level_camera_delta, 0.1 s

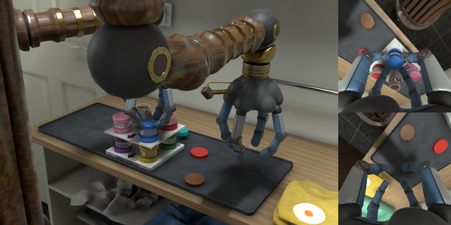R 194 448 843, 0 100 0, 58 0 82, 61, tips 0 -40 179, 41 0 179, 0 41 179, -41 0 179. L -52 436 966, 0 100 0, -58 0 -82, 47, tips 0 34 178, 33 0 178, 0 -32 178, -33 0 178. Base. Camera 571, 0 39 92, 100 -1 0

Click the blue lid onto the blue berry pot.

R500500500500500500501t500500500i500500500m500500500r501500500 L500501499500500500485t500490496i487500495m500513494r513501495 B500500500
